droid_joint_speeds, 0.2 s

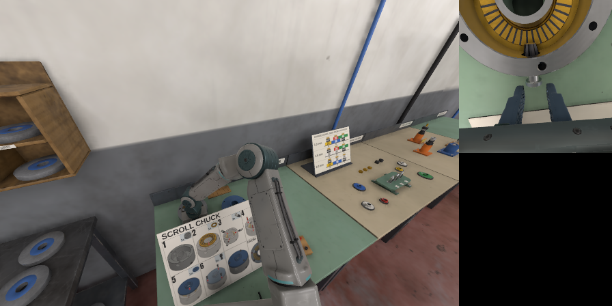R joints -3 48 41 108 -47 42 -126, 468 271 54, 0 0 -100, 29 -96 0, 29. Torso joints 599. Base. Camera 13 144 772, 85 -6 -53, -7 -100 0

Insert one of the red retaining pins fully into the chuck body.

[0.00, -0.01, 0.00, 0.03, 0.00, -0.01, 0.01, 0.73, 0.000, 0.000, 0.000, 0.00]
